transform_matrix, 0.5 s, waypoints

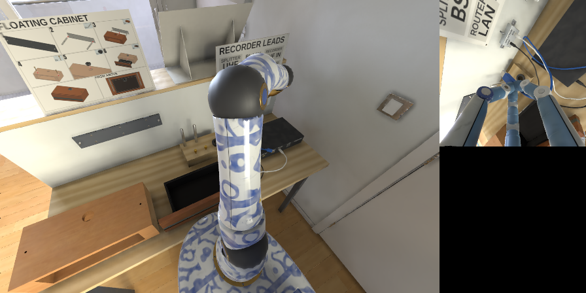R 481 -334 1112, 61 0 -79, -79 9 -61, 0, tips 0 -3 145, 7 4 146, -7 4 146. Base. Camera 5 107 1567, 55 -37 -75, -55 -83 0
matrix: -0.074 -0.786 0.614 0.481 -0.996 0.094 0.000 -0.334 -0.058 -0.611 -0.790 1.112; gripper: 0.000; thumb: 0.000 -0.003 0.145; index: 0.007 0.004 0.146; middle: -0.007 0.004 0.146
base: 0.000 0.000 0.000

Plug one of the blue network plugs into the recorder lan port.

matrix: -0.045 -0.842 0.538 0.398 -0.994 0.089 0.056 -0.398 -0.095 -0.532 -0.841 1.042; gripper: 0.042; thumb: 0.000 0.023 0.125; index: -0.027 -0.016 0.113; middle: 0.027 -0.016 0.113
